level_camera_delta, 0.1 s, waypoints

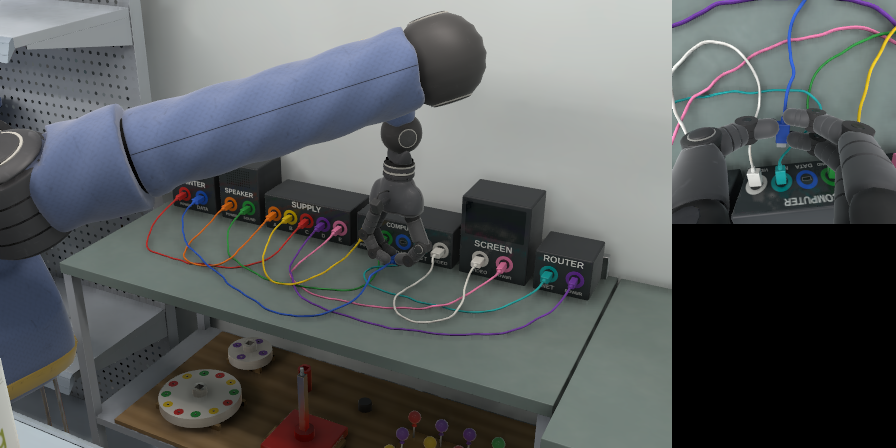R 99 772 1475, -5 100 -2, -78 -2 62, 6, tips 0 -18 159, 15 8 161, -15 15 160. Base. Camera 824, -1 42 91, 100 2 0

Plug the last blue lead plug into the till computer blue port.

R494500543491481510494t500524484i500480487m500479488 B500500500
